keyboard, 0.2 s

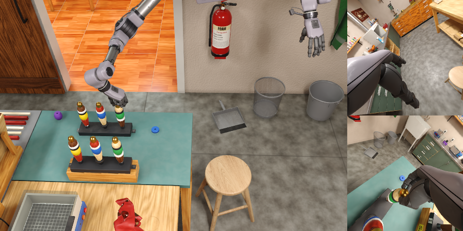R -347 1266 1262, -15 99 -1, 98 15 12, 23, tips 15 30 124, 22 68 125, 5 67 125, -11 40 66, -27 38 59. L 594 1048 1390, 0 100 0, -19 0 98, 96, tips 15 12 123, 26 -105 124, 5 -106 125, -16 -106 122, -40 -102 103. Base. Camera 1482, -3 73 68, 100 5 0

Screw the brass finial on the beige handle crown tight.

R> x18 thumb 4 27 -17 index -1 -16 -7 middle 0 -15 -8 ring 0 0 -2 little 0 0 -2
